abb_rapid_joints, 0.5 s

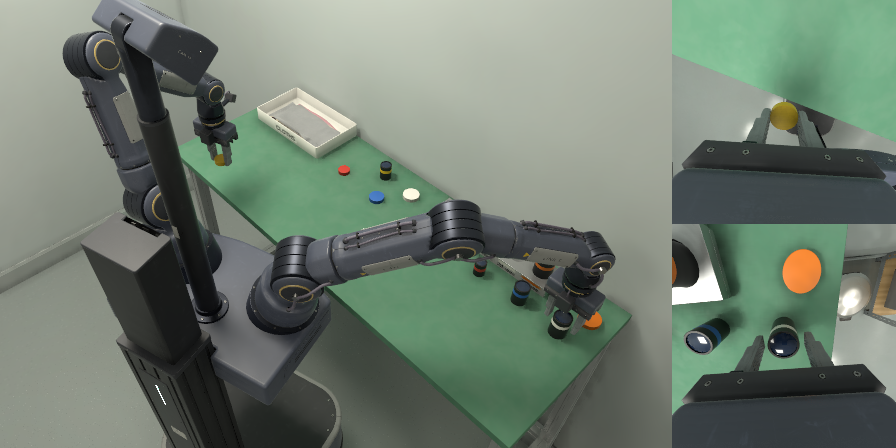R joints 62 43 11 53 -20 68 -33, 351 -703 904, 0 0 -100, -30 -95 0, 57. L joints -10 8 -13 122 -24 52 13, 349 256 982, 0 1 -100, 0 -100 -1, 38. Torso joints 530. Base. Camera -549 -680 2002, 59 37 -72, 52 -86 -2
T_ROB_R: MoveAbsJ [62.5,42.9,10.7,53.4,-19.8,68.3,-33.5], vmax, fine, tool0;
T_ROB_R: g_MoveTo 57.1;
T_ROB_L: MoveAbsJ [-10.1,8.2,-12.7,121.7,-23.9,51.7,12.7], vmax, fine, tool0;
T_ROB_L: g_MoveTo 38.1;
Set_torso [529.6];
Set_base [0.0,0.0,0.0];

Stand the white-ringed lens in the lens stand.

T_ROB_R: MoveAbsJ [62.5,43.7,10.5,53.6,-19.8,67.4,-33.4], vmax, fine, tool0;
T_ROB_R: g_MoveTo 17.1;
T_ROB_L: g_MoveTo 28.4;
Set_base [0.0,-0.2,0.0];
